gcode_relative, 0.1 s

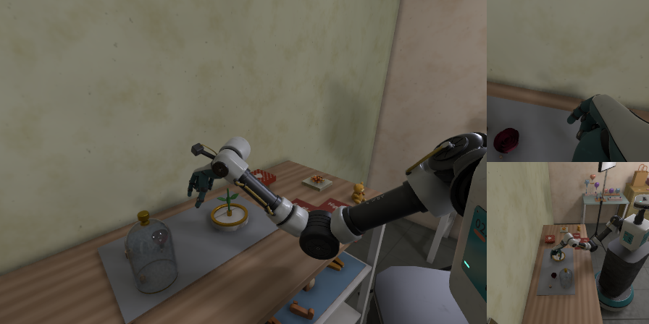R 658 -303 145, 33 33 -89, 70 -71 0, 41, tips 15 8 124, 15 85 125, 6 44 74, -10 40 66, -22 39 60. Base. Camera 321 293 540, 25 -89 -38, -97 -26 -3

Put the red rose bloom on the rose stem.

G91 G1 X14.7 Y15.7 Z-5.7 A-0.4 B0.5 C1.4 S41.4
